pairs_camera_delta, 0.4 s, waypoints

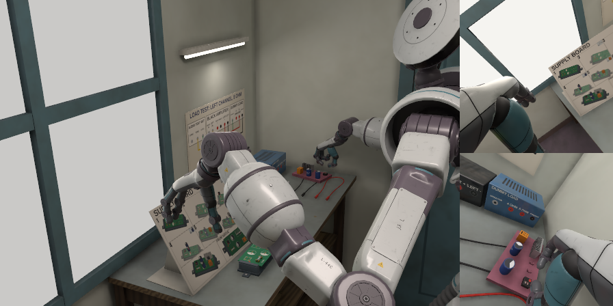R 485 66 2396, 5 95 31, -67 -20 71, 13, tips 24 35 133, 26 82 135, 9 54 93. L -93 178 1244, 3 95 32, 85 14 -51, 119, tips 21 14 152, 30 -130 154, 6 -130 154. Base. Camera 905, -3 -95 -32

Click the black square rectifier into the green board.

R: position x=+1 y=+39 z=+7 rotation rx=+0.0 ry=-0.7 rz=-0.2 grip=+1 thumb thumb_x=+0 thumb_y=+1 thumb_z=-1 index index_x=+0 index_y=+0 index_z=+0 middle middle_x=+0 middle_y=+0 middle_z=+0 | L: position x=+0 y=+0 z=+0 | base forward=+0 left=+0 turn_left=+0.0
